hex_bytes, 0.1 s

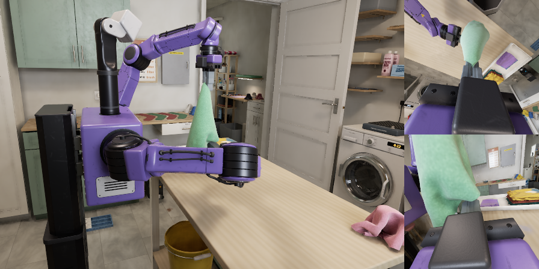R 38 314 1097, -56 -24 79, 82 0 58, 2. L 25 85 1085, 0 100 1, -69 0 72, 5. Base. Camera 1357, 1 24 97, 100 -2 0

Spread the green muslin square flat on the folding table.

800800800800800800FF0800800800800800800FFF800800800
